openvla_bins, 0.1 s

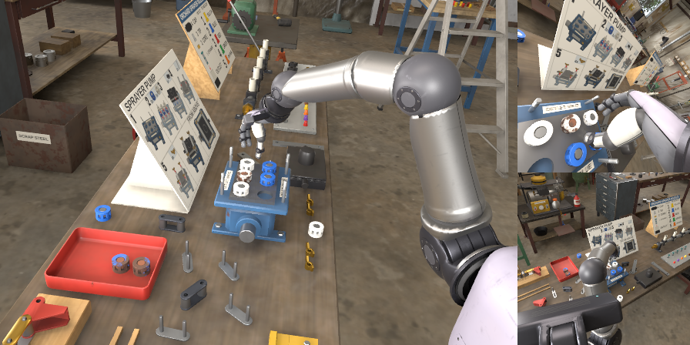R -14 -55 1029, -9 85 52, -48 -50 72, 43, tips 12 11 105, 20 66 105, 5 67 105, -8 33 56. Base. Camera 677, 8 -85 -52

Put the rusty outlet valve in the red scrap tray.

127 136 133 128 128 128 134 128 128 128 128 128 128 128 128 128 128 128 128 128 128 128
